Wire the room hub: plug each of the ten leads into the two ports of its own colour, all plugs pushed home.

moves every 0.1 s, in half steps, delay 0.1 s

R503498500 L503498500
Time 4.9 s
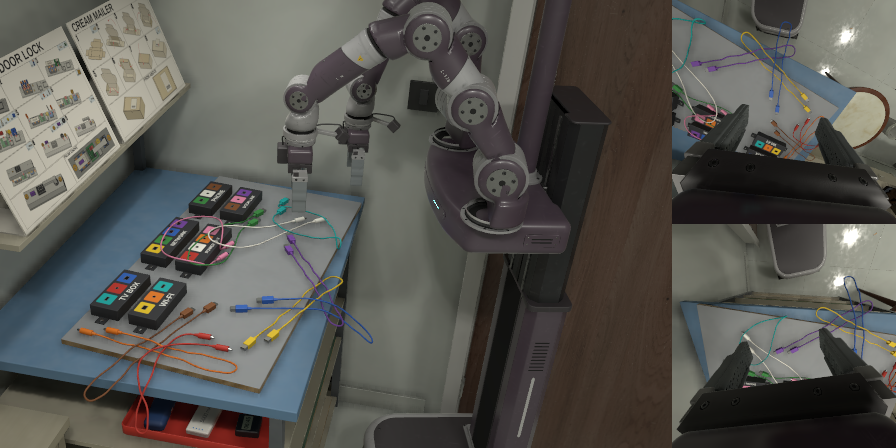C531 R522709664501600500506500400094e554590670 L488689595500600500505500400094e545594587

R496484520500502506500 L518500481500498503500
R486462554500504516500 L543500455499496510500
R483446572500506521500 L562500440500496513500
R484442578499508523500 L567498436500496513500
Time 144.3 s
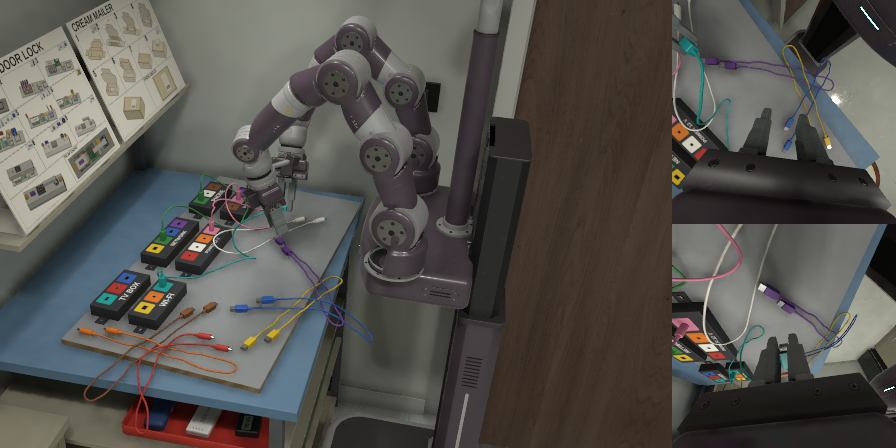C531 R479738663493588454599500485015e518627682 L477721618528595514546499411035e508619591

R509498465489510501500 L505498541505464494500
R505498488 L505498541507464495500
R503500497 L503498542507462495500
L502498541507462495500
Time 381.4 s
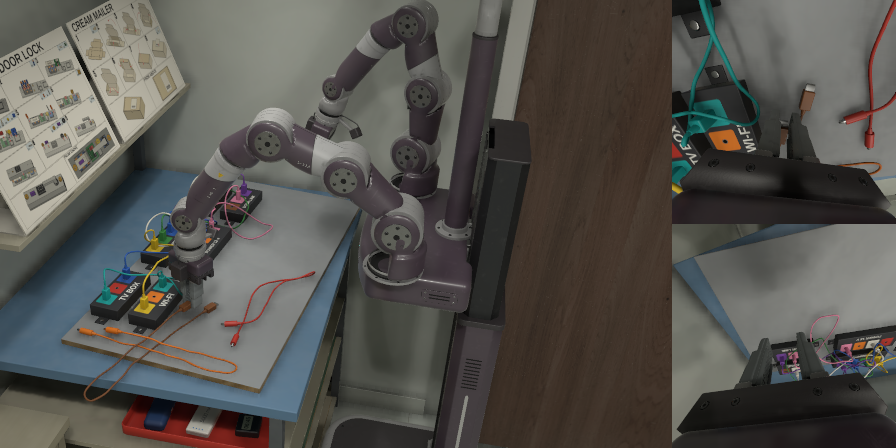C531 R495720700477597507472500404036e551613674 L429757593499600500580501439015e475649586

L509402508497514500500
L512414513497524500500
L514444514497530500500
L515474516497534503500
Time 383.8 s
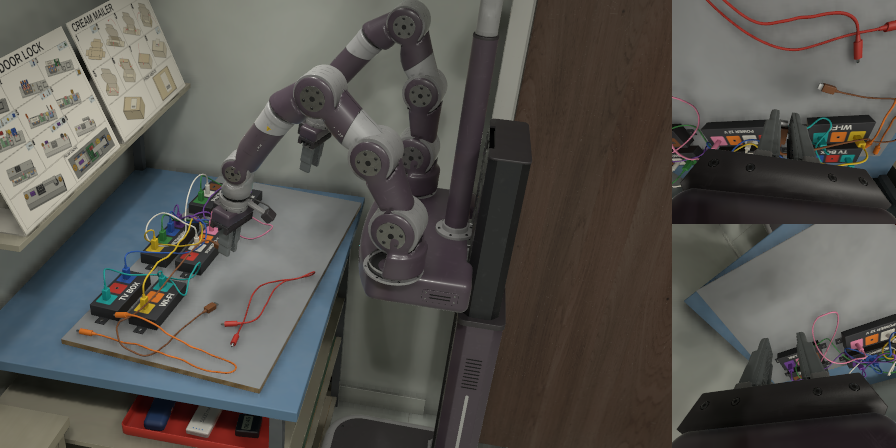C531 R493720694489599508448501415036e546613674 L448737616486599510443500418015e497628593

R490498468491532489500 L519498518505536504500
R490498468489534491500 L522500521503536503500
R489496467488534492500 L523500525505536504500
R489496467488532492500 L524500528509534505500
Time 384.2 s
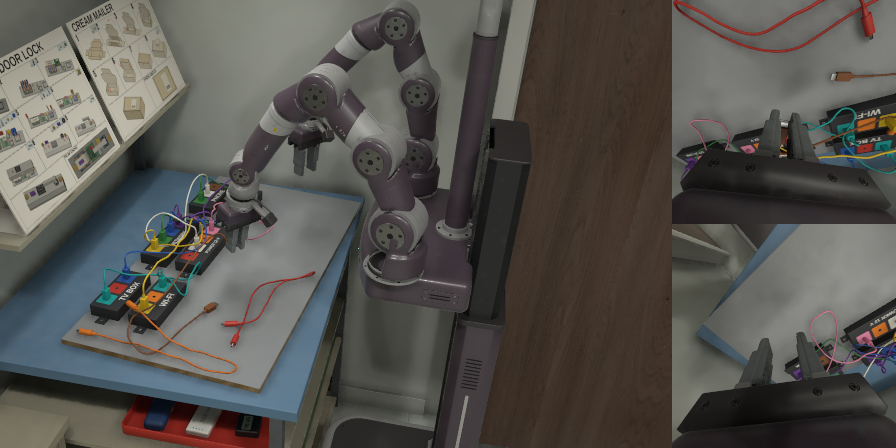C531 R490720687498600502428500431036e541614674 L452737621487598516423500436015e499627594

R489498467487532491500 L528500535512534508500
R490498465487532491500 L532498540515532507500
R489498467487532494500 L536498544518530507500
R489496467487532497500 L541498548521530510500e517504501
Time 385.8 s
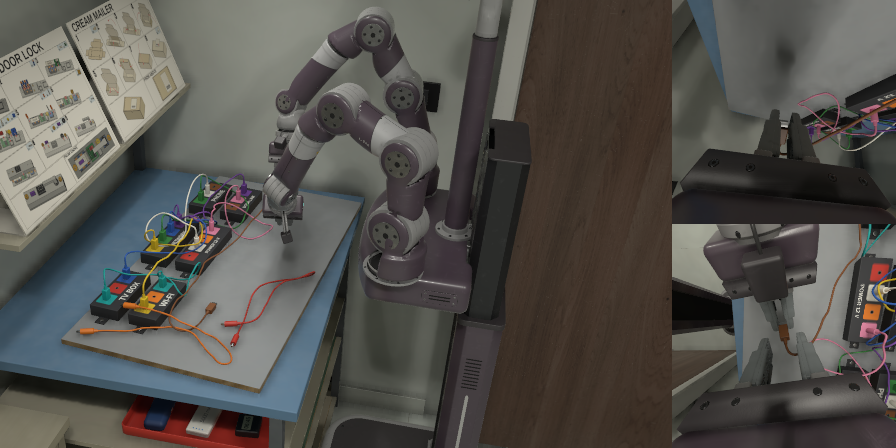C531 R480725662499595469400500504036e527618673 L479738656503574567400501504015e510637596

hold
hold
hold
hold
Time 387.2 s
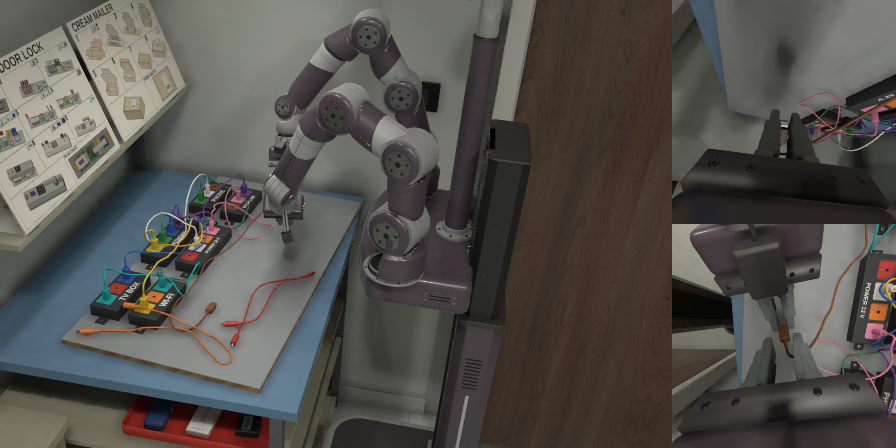C531 R480729662501595469400502503027e524621674 L480738656503574567400501504015e510637596

R502528494
R504510495
R503502497
hold
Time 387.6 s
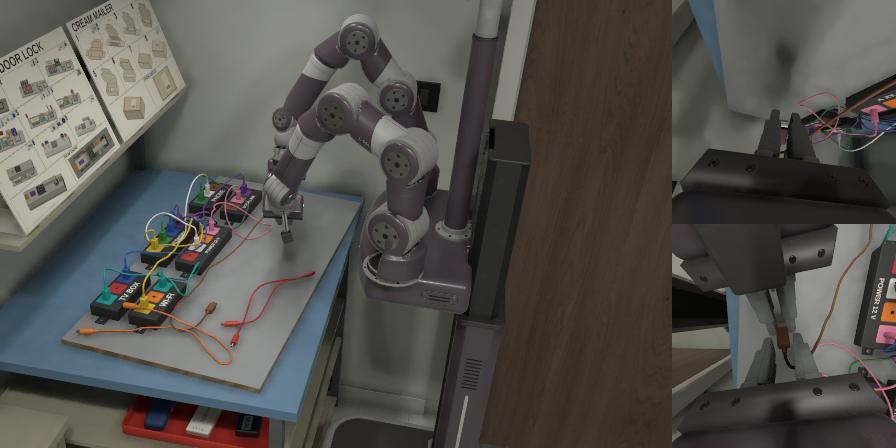C531 R480736661502595469400503502027e519623674 L480738656503574567400501504014e510637596

hold
R503498500500500500473
R503498500
hold
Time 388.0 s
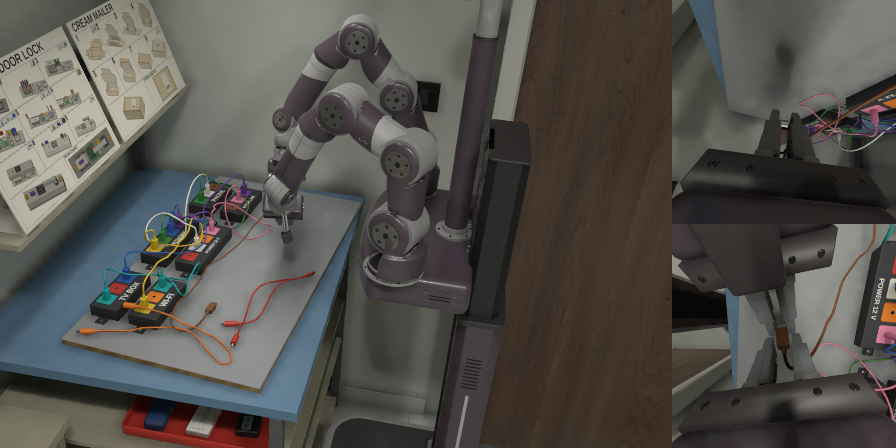C531 R480736661502595470400503502015e519624674 L480738656503574567400501504014e510637596

hold
hold
hold
hold
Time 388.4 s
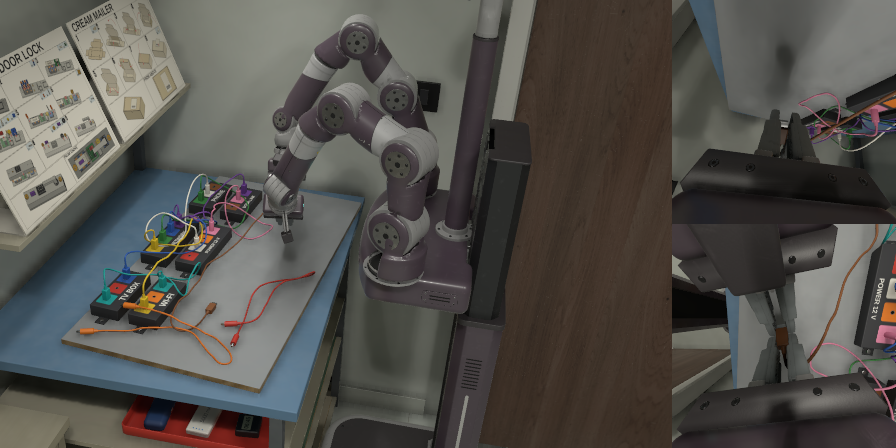C531 R480736661502595469400503502015e519624674 L480738656503574567400501504014e510637596

R503500500500500500505 L501498498500500500514
hold
hold
hold
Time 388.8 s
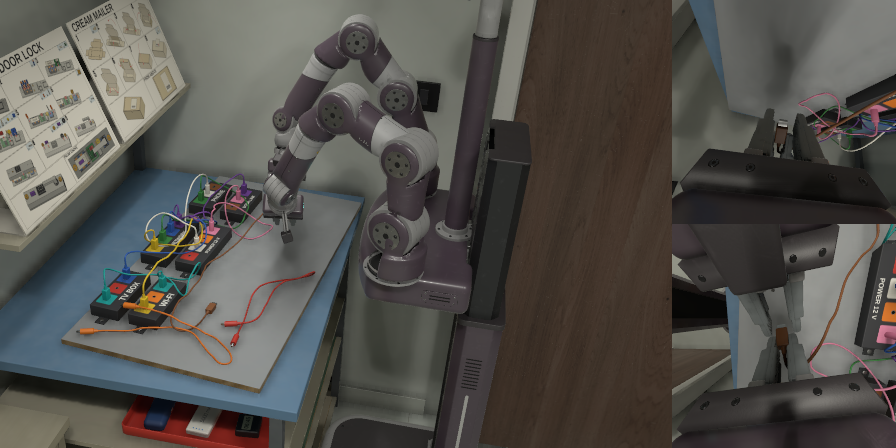C531 R480736661502595469400503502015e518624674 L480738656503574567400501504028e510637596

L502496494
L501490480
L499482457499498502500
L496474428493494502500
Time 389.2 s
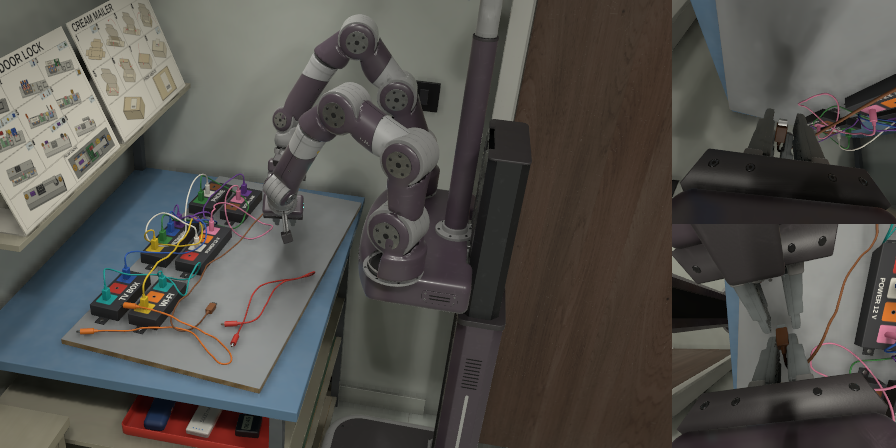C531 R480736661502595469400503502015e518624674 L480737654503574567400501504028e510636595

R497496503503498500500e502500501 L491470406484486500500e521452460
R486494517506492500500e493506502 L489474396477480499500e517444465
R472494536510486501500e485510505 L487480397476478498507e520450470
R454492558514478502500e477514512 L488484403474474496500
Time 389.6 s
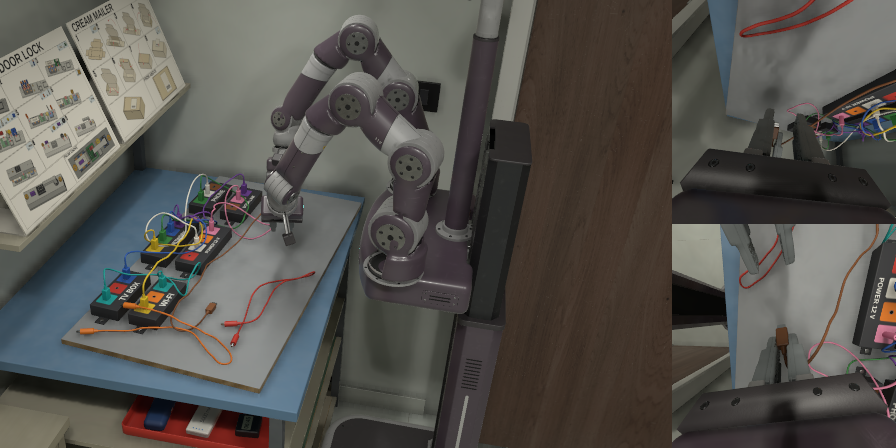C531 R479735663504596471400503499015e518624674 L478731635497580559400500494028e515627586

R442490571519472503500 L488486409474472496500
R438488576520470504500 L490486416477470496500
R438488576520470507500 L491488421478468495500
R439488574519470508500 L492488433484466494500
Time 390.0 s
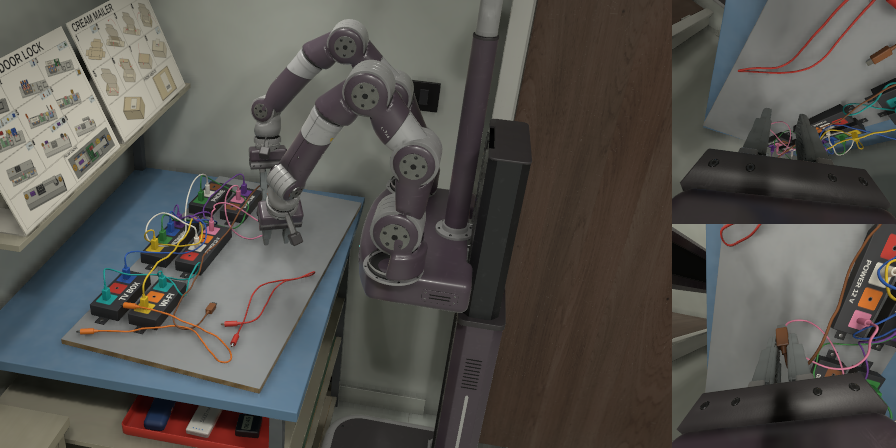C531 R466734677507598483402503480015e512628678 L475728615488589543404500473035e521620581

R442488571519470508500 L493490444488466495500
R446488564521470510500 L495492451490464497500
R453490555519470511500 L494492455493464496500
R462492544519470511500 L494492458494464498500
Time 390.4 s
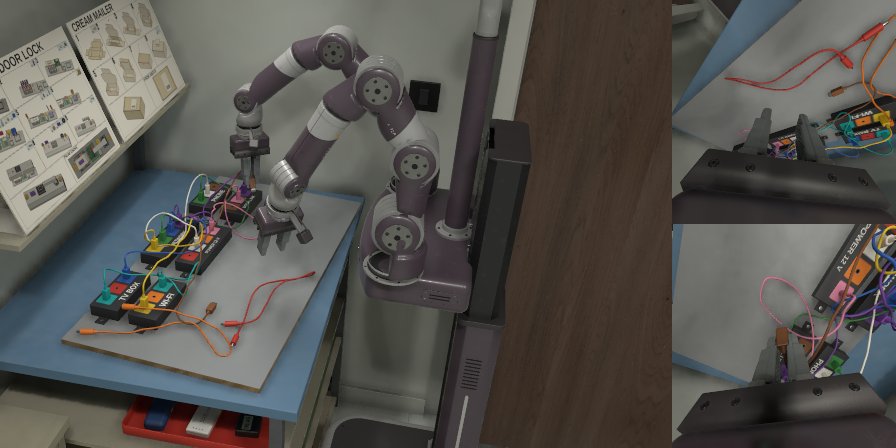C531 R453732693503600498409502458015e506633681 L473726602482593531414500449035e525616578

R469492534518470513500 L497494461495462496500
R478492523515470513500 L495492459495462496500
R486494517515470513500 L495492459495464496500
R490496512515470513500 L497492461497464497500
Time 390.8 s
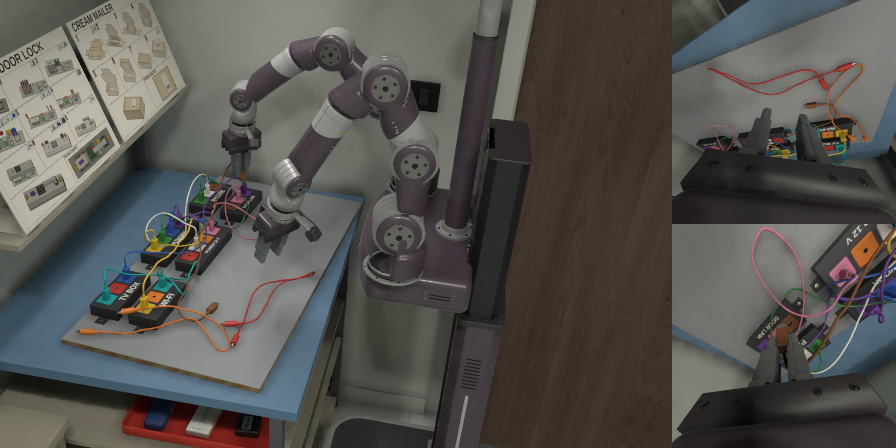C531 R446731700494599510421501439015e506634681 L472724593477595522431501427035e527615577

R491496508514470514500 L497494461497462497500e513500498
R491494508513470516500 L498494459495462496500
R491494508513470516500 L498492459495464496500
R491494508513472516500 L497492461498464496500
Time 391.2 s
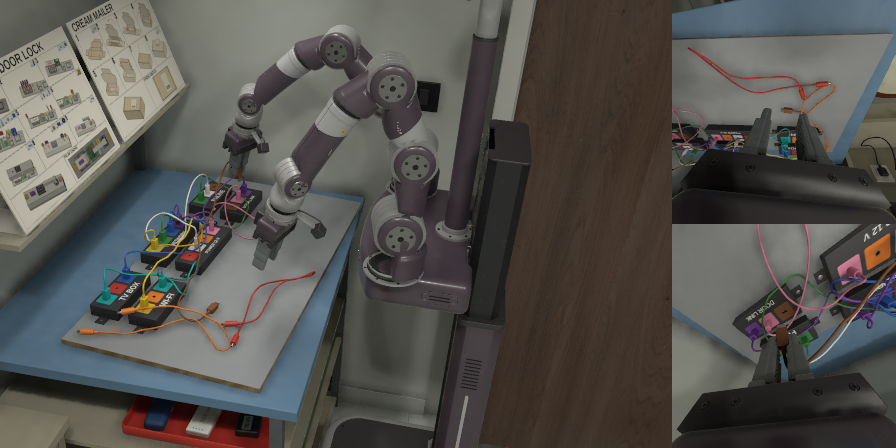C531 R443730703480596517437501422015e509632680 L471723584475596513455501411035e530614576

R489498507510472516500 L497492461498464496500
R490500505509470518500e506488508 L497492461498464496500e501500498
R492508506509470518500 L497492466498468496500e498500499
R493534505507474516500 L503496481497482497500e497500500
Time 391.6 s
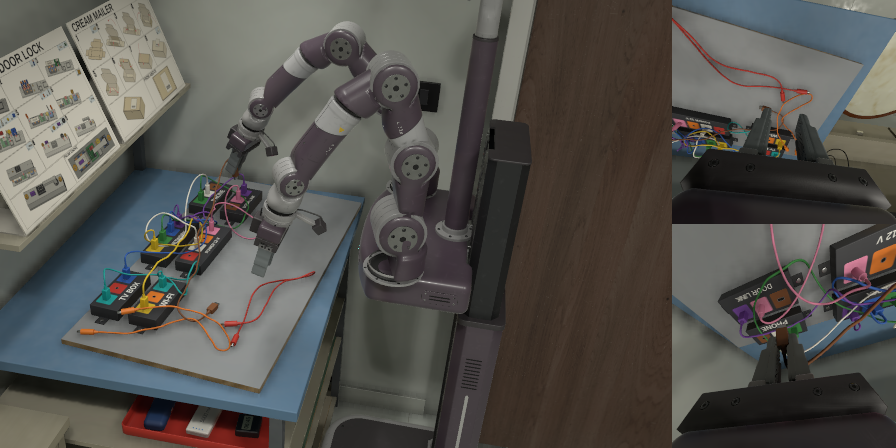C531 R440730704464591518456501410015e511629681 L469721575475597506481501402035e530614576

R493552505504480514500 L502498494e499500502
R496552502502488507500e481536513 Le497498500
R499540502500496503500e493536505 Le497496500
R503522500
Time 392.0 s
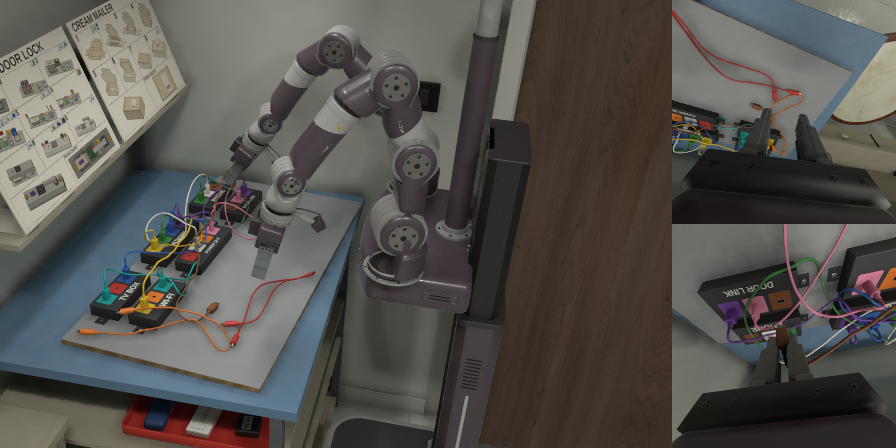C531 R439740705453587515471500404015e508634684 L469721573476597502489500401035e530613575

hold
R504500498
hold
hold
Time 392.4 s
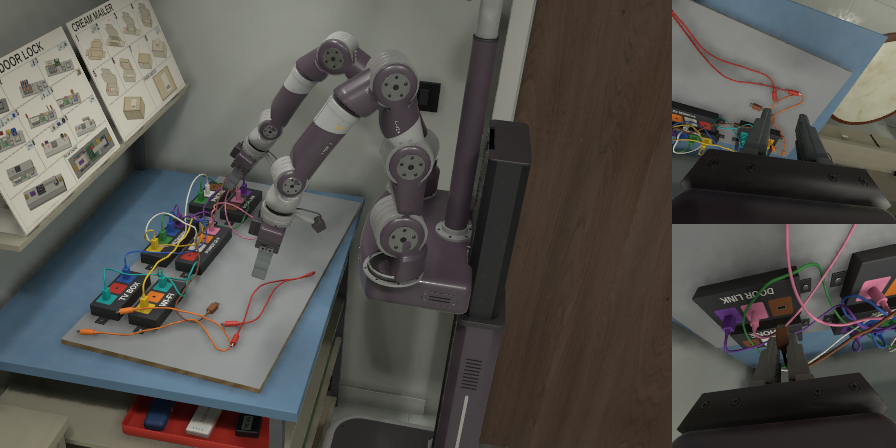C531 R439743705452587514471500404015e507637684 L470721573476597502488500401035e529613575

hold
R501512498502500501490e510522495 Le500498500
R501528498502502504500e518544491 Le500498500
R504534498502502504500
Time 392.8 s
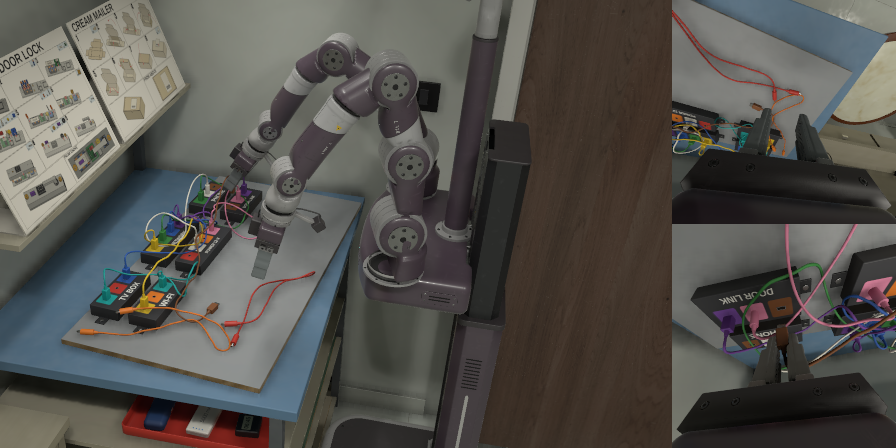C531 R439744705452587515471500404015e508639684 L469721573476597502488500401035e529613575

R505532497502500504500
R504524498
R504516498
R503510500
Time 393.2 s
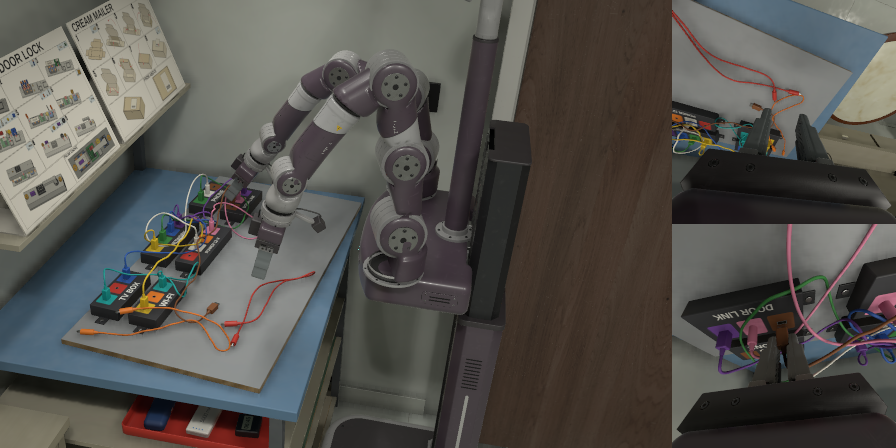C531 R439751704450585516471501404015e511649683 L469721573476597502488500401035e529613575

R504508498500502500500
R503510500
R502510501
hold
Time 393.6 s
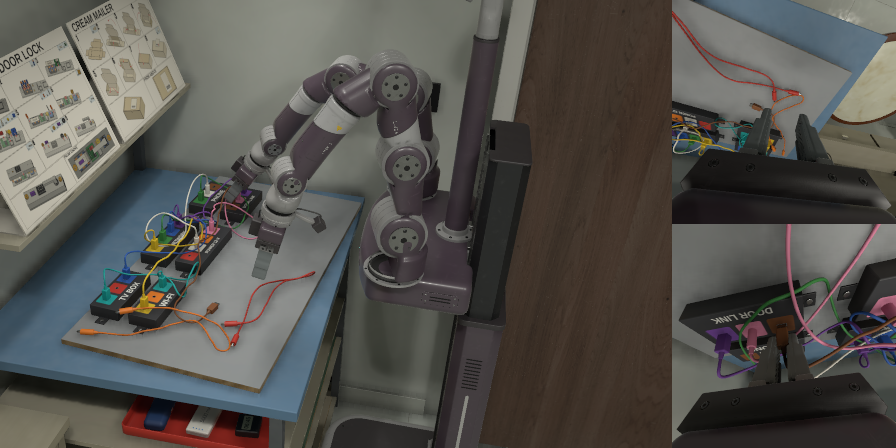C531 R439752704449584517470501405015e513651682 L470721572476597503488500401035e529613575

hold
R504500498 Le488490498
R508492496
R508494496
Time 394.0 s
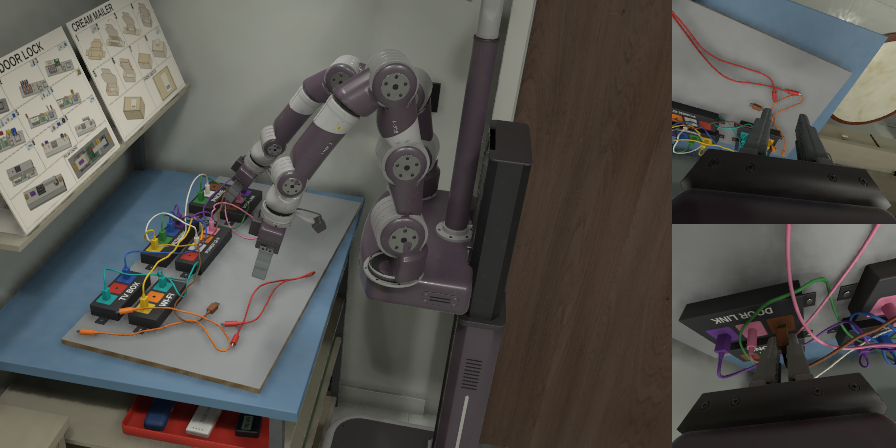C531 R439752704449585517470501405015e513651682 L470721573476597503488500401035e528612575

R504502498
R504506498
R503506500
R500510500
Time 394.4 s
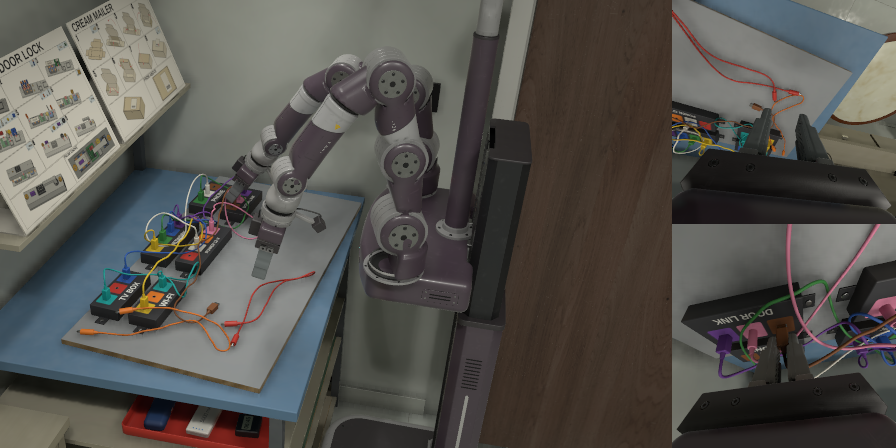C531 R440752704449585517470501405015e513650682 L470721573476597503488500401035e528612575

R500512500
hold
hold
R500504500
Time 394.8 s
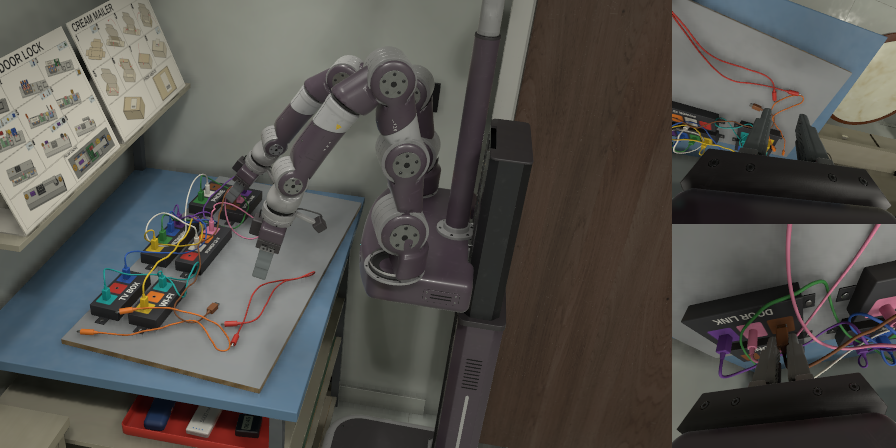C531 R440752704449585517470501405015e513651682 L470721572476597503488500401035e528612575

R500496500
R497494500
hold
R501498498
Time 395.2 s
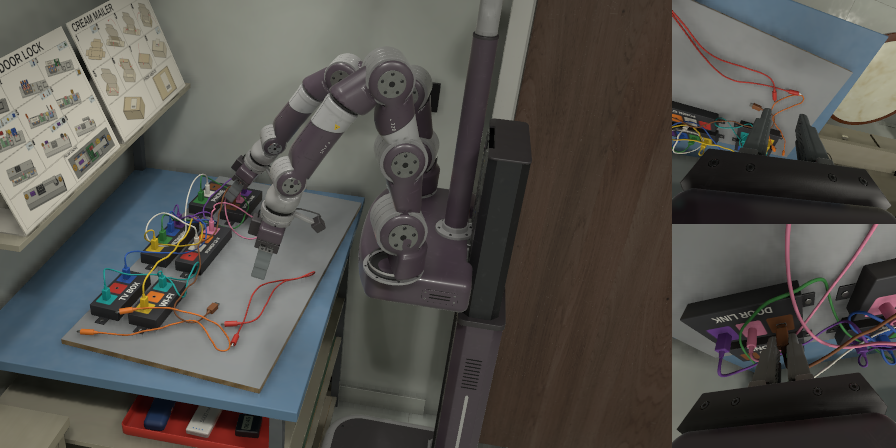C531 R439751704450585516470501405015e512650682 L469721573476597502488500401035e528612575

R503502500
R502506501
R502508501
R503506500
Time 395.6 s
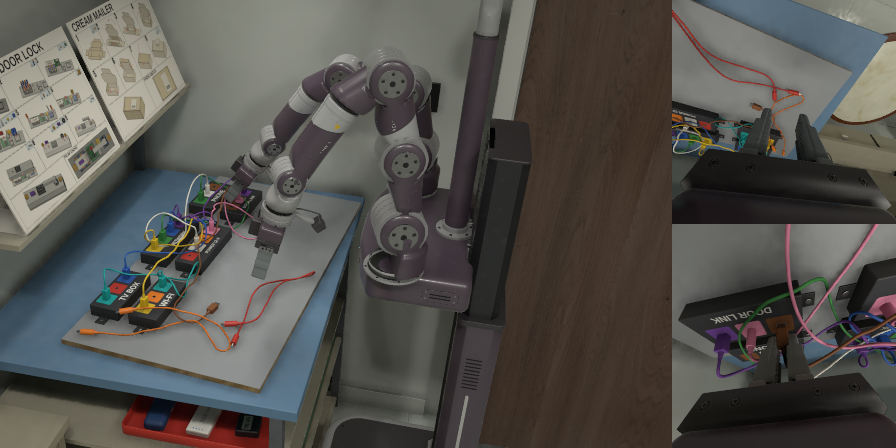C531 R439752704450585516470501405015e512650682 L469721573476597502488500401035e528612575

R503508500
hold
hold
R504512498
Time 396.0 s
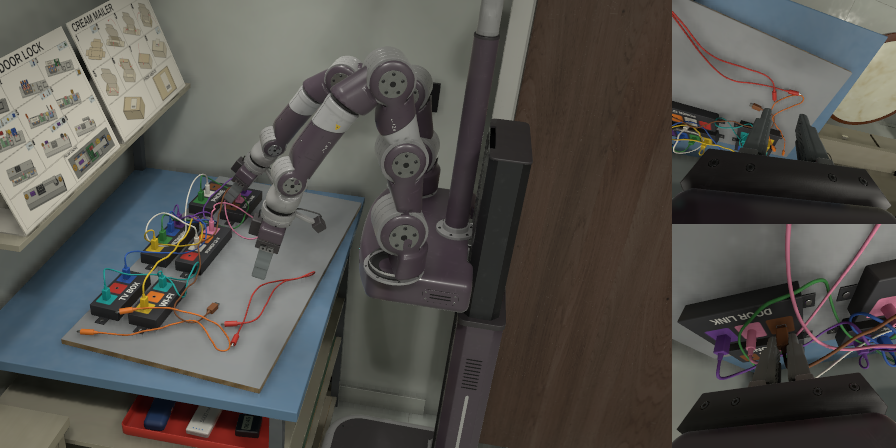C531 R439752704449585517470501405015e512651682 L470721573476597503488500401035e528612575

R506518500
R510530498498498496500
R513538498496500492500
R514544496
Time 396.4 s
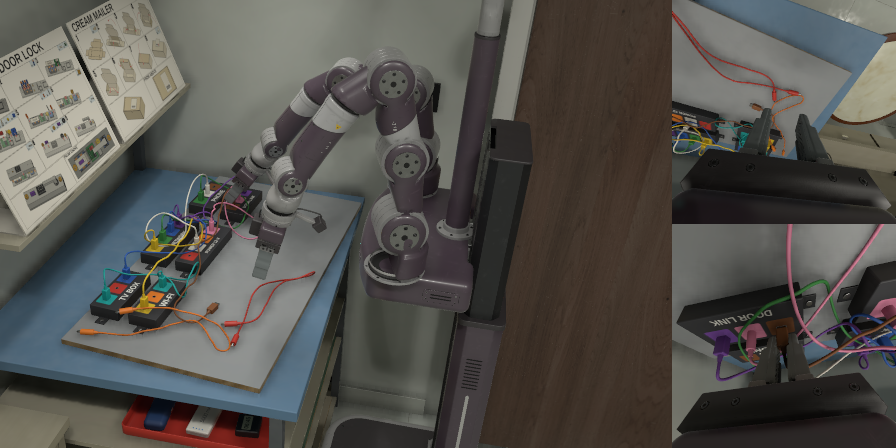C531 R439753704448584516470501404015e513652682 L470721572476597503488500401035e528612575

R517542496498500490500
R517540496498500490500
R515536495
R513528498498500493500
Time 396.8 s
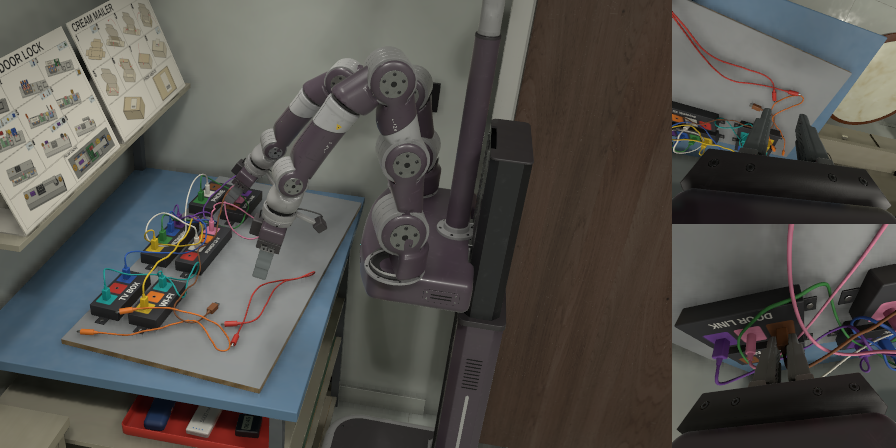C531 R439754704449584516470500405015e512653682 L470721572476597503488500401035e527612575

R510518498
R510516498
hold
hold
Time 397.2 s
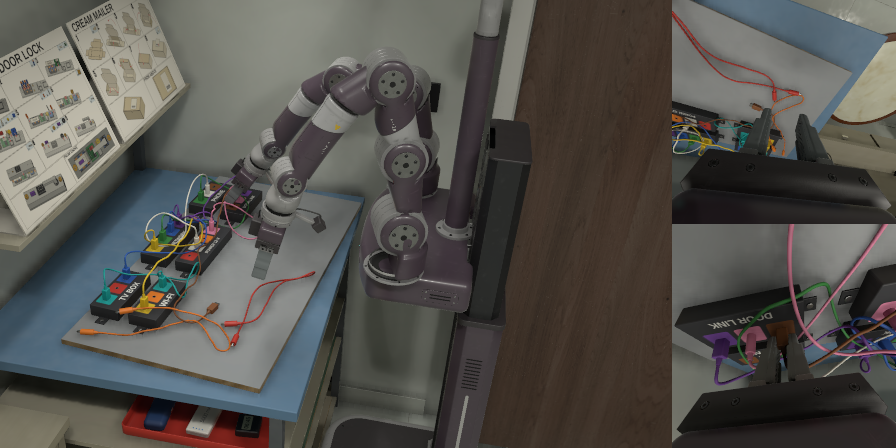C531 R439754704450585516471500404015e512652683 L469721573476597503488500401035e528612575

R506508500500500497510
R504498498500500500509 L499500502502498501500
R504480498 L489500507507486504500
R515466495 L478500513515472504500
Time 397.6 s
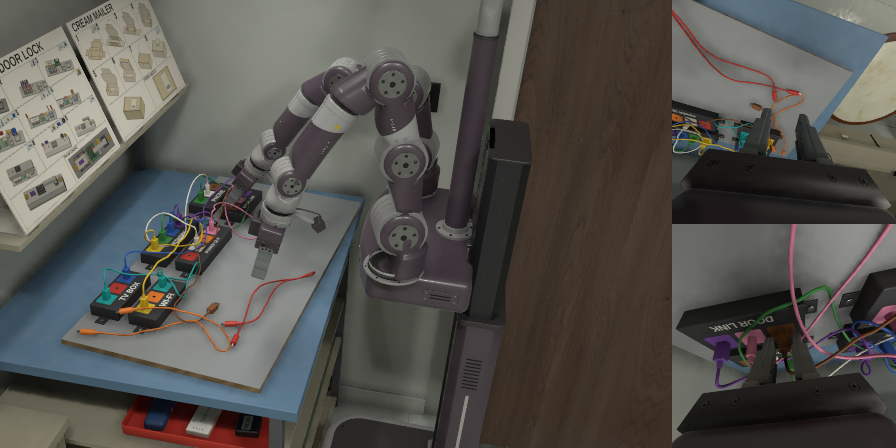C531 R439755704450585516470500404024e512652682 L469721573476597503489500401035e528612575

R529446491 L474500515516466506500e486506498
R537422487 L474500515515466507500
R539410488 L476500513516466506500
R539410491501500498512 L474498512516466506500
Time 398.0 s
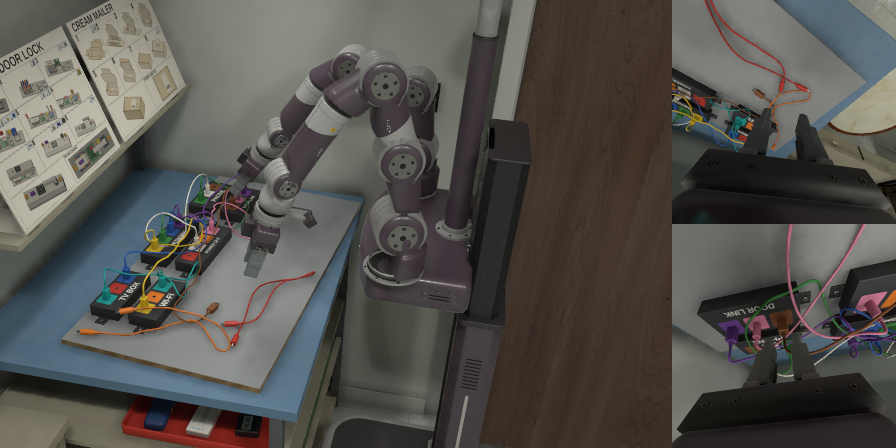C531 R444743702449585516470500404024e518641681 L463721576471595507512511401035e525613575

R554430507504502493500 L472498511516466506500
R573450522504504485500 L471500509516466506500
R584458524504506483500e545446496 L472498508513468506500
R588460520503506481500e551452493 L474498506513466506500
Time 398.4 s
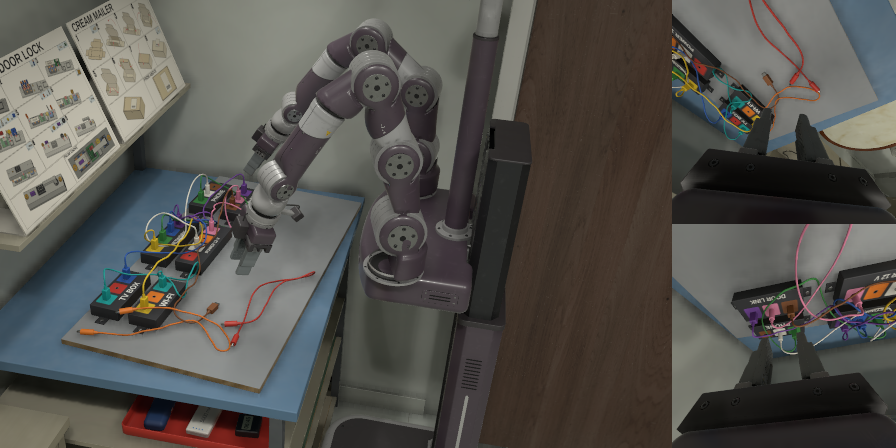C531 R456727704454587519469504405036e528625679 L457722578465593510537524410035e521614575

R589462513500504482500e559462490 L475498505516466506500
R592464502496502480500e535482493 L475498505516466506500e504520501
R593462492491500482500 L475496502515466504500
R591466483489498482500 L475496502515468504500
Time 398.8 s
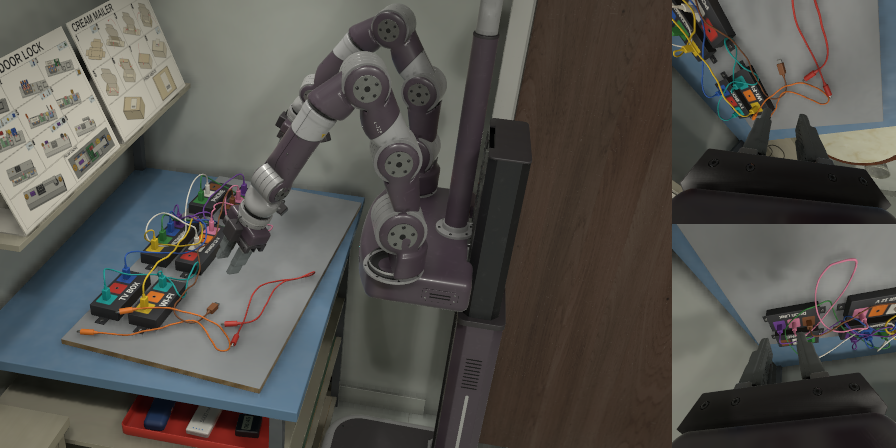C531 R475718707466592520467508406036e540616677 L451722579459591510558535426035e518615575

R588466470485494484500 L473498501515466504500
R581474464482492487500 L472498499515466504500
R549498476 L472498499516466506500
R518524491495498496500 L473498498515466504500
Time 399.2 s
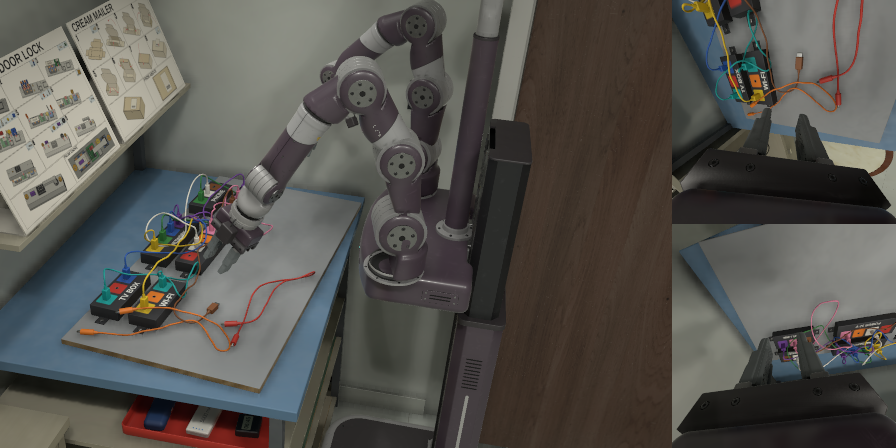C531 R493711701475596509471501404036e556612671 L444722580454588509573544448035e515617576

R503542500 L473498498515466504500
R499546502 L470500498515466504500
R500530500 L473500498515466504500
L477498496515468504500
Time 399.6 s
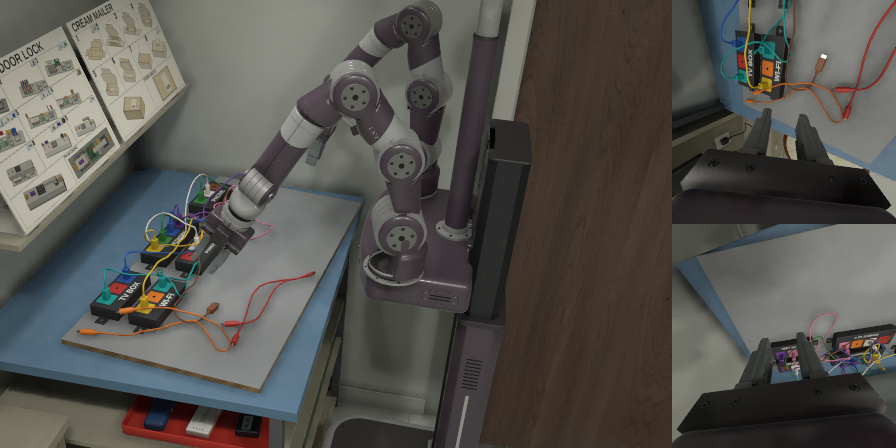C531 R495719700476597507472500404036e551613673 L438722579449586506582551474035e512619576

L475498495515468504500
L475500495515466504500
L475500495515466504500
L475500495515466504500
